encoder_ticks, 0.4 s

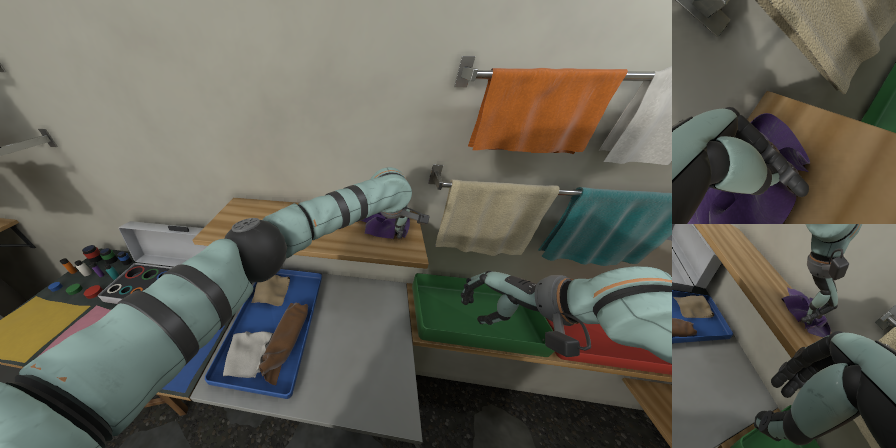R joints 25 72 -19 135 86 -69 54, 385 -200 382, 7 23 -97, 87 47 17, 24, tips 13 21 104, 18 58 105, 3 58 105. L joints 86 9 -62 44 78 -71 56, 621 -80 355, -2 -4 -100, -95 32 1, 0, tips 9 -52 98, 18 -21 94, 5 -42 58. Torso joints 400. Base. Head 9 36. Camera 86 11 768, 80 12 -59, 15 -99 0
2332,2870,1836,3588,3023,1258,2663,24,13,21,104,18,58,105,3,58,105,3024,2146,1338,2544,2932,1241,2685,0,9,-52,98,18,-21,94,5,-42,58,400,0,0,2048,2145,2453

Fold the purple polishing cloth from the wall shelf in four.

2331,2870,1836,3589,3023,1258,2663,24,13,21,104,17,58,105,3,58,105,3029,2148,1340,2550,2934,1234,2688,0,16,-64,90,19,-16,90,5,-41,56,400,0,0,2048,2145,2454
